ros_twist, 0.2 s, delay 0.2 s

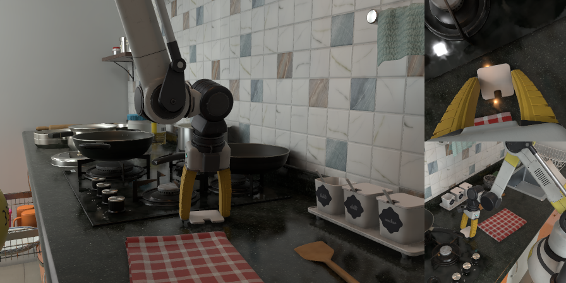R 550 57 15, 5 22 -97, 97 -24 0, 69. Camera 190 -722 300, 43 89 -14, 90 -44 0

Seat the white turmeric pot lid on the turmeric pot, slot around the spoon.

twist: {linear: {x: 0.000, y: 0.000, z: 0.048}, angular: {x: 0.00, y: 0.00, z: 0.00}}
gripper: {position: 0.066}
